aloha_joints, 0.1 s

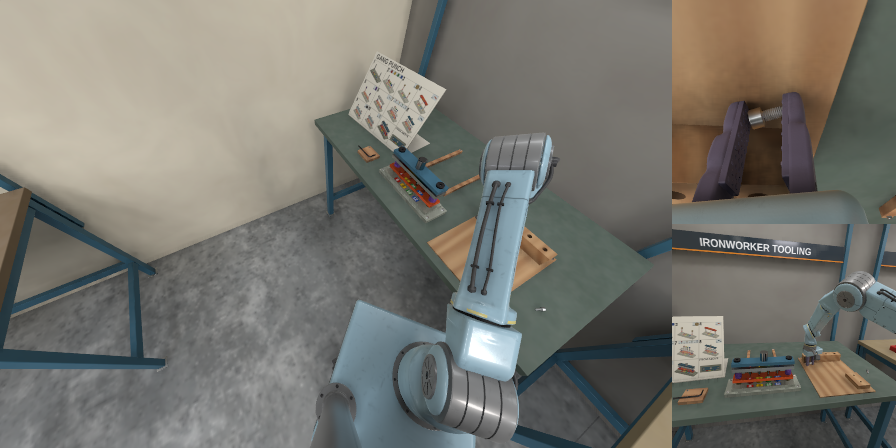R joints -5 61 -32 85 26 54 -31, 637 -137 12, 1 -1 -100, 41 91 0, 24. Torso joints 581. Camera 5 210 699, 51 20 -84, 36 -93 0
[-0.096, 1.058, -0.561, 1.481, 0.448, 0.934, -0.549, 0.33, 0.581]

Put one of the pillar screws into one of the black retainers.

[-0.100, 1.043, -0.565, 1.488, 0.438, 0.942, -0.547, 0.00, 0.581]
